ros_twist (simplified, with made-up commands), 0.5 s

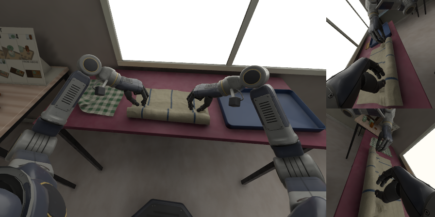R 510 -82 860, 2 15 -99, 33 93 14, 15, tips 15 32 124, 24 61 125, 6 62 125, -10 41 66, -22 39 60. L 510 163 859, 2 -14 -99, -34 93 -14, 8, tips 15 -38 124, 23 -61 125, 6 -60 125, -10 -41 60, -21 -40 55. Base. Camera 112 10 1285, 66 8 -74, 12 -99 0

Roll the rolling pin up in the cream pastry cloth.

right_twist: {linear: {x: -0.046, y: 0.000, z: 0.007}, angular: {x: 0.22, y: 0.02, z: -0.53}}
right_gripper: {position: 0.015}
right_thumb: {thumb_x: 0.000, thumb_y: 0.000, thumb_z: 0.000}
right_index: {index_x: 0.000, index_y: 0.000, index_z: 0.000}
right_middle: {middle_x: 0.000, middle_y: 0.000, middle_z: 0.000}
right_ring: {ring_x: 0.000, ring_y: 0.000, ring_z: 0.000}
right_little: {little_x: 0.000, little_y: 0.000, little_z: 0.000}
left_twist: {linear: {x: -0.046, y: -0.005, z: 0.007}, angular: {x: -0.23, y: 0.02, z: 0.53}}
left_gripper: {position: 0.014}
left_thumb: {thumb_x: 0.000, thumb_y: 0.005, thumb_z: 0.002}
left_index: {index_x: 0.000, index_y: 0.000, index_z: 0.000}
left_middle: {middle_x: 0.000, middle_y: -0.002, middle_z: 0.000}
left_ring: {ring_x: 0.000, ring_y: 0.001, ring_z: 0.006}
left_little: {little_x: 0.000, little_y: 0.003, little_z: 0.006}
cmd_vel: {linear: {x: 0.000, y: 0.000}, angular: {z: 0.000}}
